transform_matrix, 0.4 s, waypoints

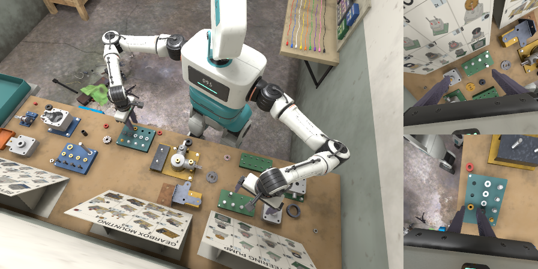R 388 -292 70, 0 0 -100, 94 34 0, 34. L 400 400 213, 0 0 -100, -1 -100 0, 128. Base. Camera 674 333 1090, -39 -26 -88, -59 81 2
right matrix: -0.344 0.939 -0.001 0.388 0.939 0.344 0.001 -0.292 0.001 -0.001 -1.000 0.070; gripper: 0.034
left matrix: 1.000 -0.005 0.000 0.400 -0.005 -1.000 -0.003 0.400 0.000 0.003 -1.000 0.213; gripper: 0.128
base: 0.000 0.000 0.000

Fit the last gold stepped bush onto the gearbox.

right matrix: -0.345 0.939 -0.001 0.388 0.939 0.345 0.001 -0.292 0.001 -0.001 -1.000 0.037
